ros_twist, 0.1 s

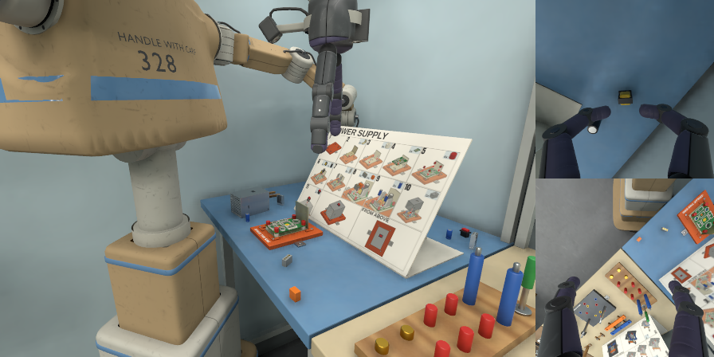R 393 -114 309, 0 0 -100, 0 100 0, 126, tips 0 -74 146, 0 74 147. L 360 582 48, 0 0 -100, 19 98 0, 36, tips 0 27 131, 0 -26 131. Base. Camera 441 -481 350, -33 91 -27, 94 33 -3

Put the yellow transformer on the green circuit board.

right_twist: {linear: {x: 0.000, y: 0.000, z: 0.000}, angular: {x: 0.00, y: 0.00, z: 0.00}}
right_gripper: {position: 0.126}
right_thumb: {thumb_x: 0.000, thumb_y: 0.000, thumb_z: 0.000}
right_index: {index_x: 0.000, index_y: 0.000, index_z: 0.000}
left_twist: {linear: {x: 0.000, y: 0.000, z: 0.000}, angular: {x: 0.00, y: 0.00, z: 0.00}}
left_gripper: {position: 0.036}
left_thumb: {thumb_x: 0.000, thumb_y: 0.000, thumb_z: 0.000}
left_index: {index_x: 0.000, index_y: 0.000, index_z: 0.000}
cmd_vel: {linear: {x: 0.000, y: 0.000}, angular: {z: 0.00}}
